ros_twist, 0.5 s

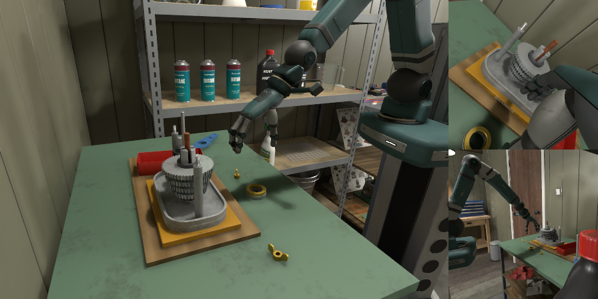R 563 151 930, 1 0 -100, 96 27 1, 89, tips 15 -5 124, 24 99 126, 7 99 125. Camera 716 764 1176, -11 -92 -38, -99 12 1

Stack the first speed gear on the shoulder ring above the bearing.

twist: {linear: {x: 0.169, y: 0.062, z: 0.136}, angular: {x: -0.05, y: -0.14, z: 0.14}}
gripper: {position: 0.089}
thumb: {thumb_x: 0.000, thumb_y: 0.000, thumb_z: 0.000}
index: {index_x: 0.000, index_y: 0.000, index_z: 0.000}
middle: {middle_x: 0.000, middle_y: 0.000, middle_z: 0.000}
